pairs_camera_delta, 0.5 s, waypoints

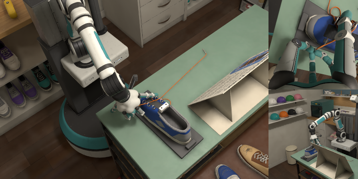R 8 88 1239, 33 42 84, 21 84 -50, 2, tips 0 -11 131, 102 -33 139, 5 7 133, -6 3 132, -104 -34 137. Base. Camera 1114, -8 -58 -81

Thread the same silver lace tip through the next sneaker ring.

position x=+0 y=-1 z=+0 grip=-2 thumb thumb_x=+0 thumb_y=+1 thumb_z=-1 index index_x=+4 index_y=-1 index_z=-3 middle middle_x=-3 middle_y=-2 middle_z=-2 ring ring_x=+3 ring_y=+1 ring_z=-1 little little_x=-3 little_y=-1 little_z=-2 | base forward=+0 left=+0 turn_left=+0.0
